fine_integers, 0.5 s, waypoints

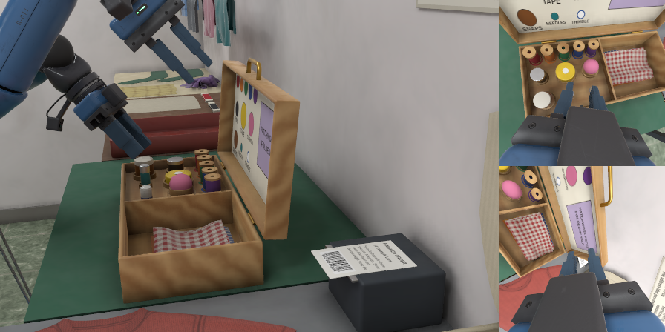R 526 -246 1065, 63 0 -77, 77 0 63, 25. L 431 -46 899, 61 -22 -77, -34 -94 0, 33. Base. Camera 453 -1056 1177, 17 94 -31, 98 -19 -3
52601,-24637,106539,18245,18212,6478,2489,43091,-4623,89865,28035,-4944,10235,3283,0,0,0

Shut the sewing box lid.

61678,-13417,108344,18913,18927,5561,2189,44484,12674,91533,28082,-5901,9181,3283,-21,14,-4
